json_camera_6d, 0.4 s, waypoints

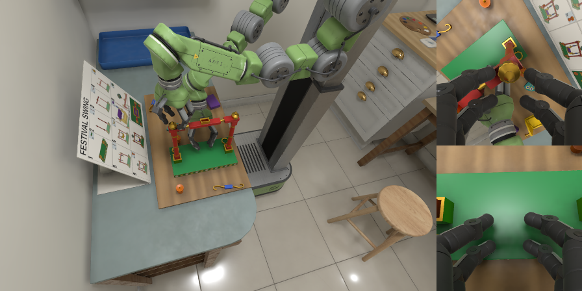R -60 -6 902, 8 91 41, -96 18 -21, 34, tips 18 -25 146, 18 25 147, -18 24 147, -18 -25 147. L -136 -82 701, -8 54 84, -92 -36 14, 32, tips 18 24 147, 18 -24 147, -18 -21 146, -18 21 146. Base. Camera 813, 8 -54 -84
{"right": {"position": [-0.060, -0.006, 0.902], "rotation": [0.261, 0.375, -0.889, -0.962, 0.181, -0.206], "gripper": 0.034, "thumb": [0.018, -0.025, 0.146], "index": [0.018, 0.025, 0.147], "middle": [-0.018, 0.024, 0.147], "ring": [-0.018, -0.025, 0.147]}, "left": {"position": [-0.136, -0.082, 0.701], "rotation": [-0.377, 0.761, -0.528, -0.923, -0.358, 0.142], "gripper": 0.032, "thumb": [0.018, 0.024, 0.147], "index": [0.018, -0.024, 0.147], "middle": [-0.018, -0.021, 0.146], "ring": [-0.018, 0.021, 0.146]}, "base": [0.000, 0.000, 0.000]}

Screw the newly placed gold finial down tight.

{"right": {"position": [-0.060, -0.003, 0.908], "rotation": [0.262, 0.376, -0.889, -0.961, 0.182, -0.207], "gripper": 0.034, "thumb": [0.018, -0.025, 0.146], "index": [0.018, 0.025, 0.146], "middle": [-0.018, 0.028, 0.148], "ring": [-0.018, -0.025, 0.148]}, "left": {"position": [-0.146, -0.084, 0.699], "rotation": [0.142, 0.837, -0.529, -0.987, 0.076, -0.144], "gripper": 0.032, "thumb": [0.018, 0.024, 0.147], "index": [0.018, -0.024, 0.147], "middle": [-0.018, -0.024, 0.147], "ring": [-0.018, 0.023, 0.147]}, "base": [0.000, 0.000, 0.000]}
